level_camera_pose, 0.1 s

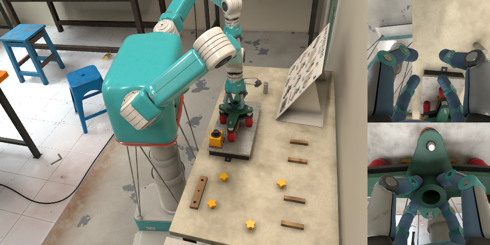R 107 837 1038, 0 100 -3, -89 -2 -46, 30, tips 0 -20 122, 23 0 123, 0 24 122, -20 0 121. L 133 772 1366, -1 100 0, 84 1 54, 41, tips 0 27 123, 27 0 123, 0 -27 123, -27 0 123. Base. Camera 983, -8 66 75, 99 13 0
R527709509500600497411498454030t500500500i500500500m500500500r500500500 L533693591499600500584501554041t500500500i500500500m500500500r500500500 B500500500

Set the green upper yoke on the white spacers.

R527709509500600497411498454015t501526483i459502466m503459467r534502477 L533693592499600500584501554041t500500501i501500500
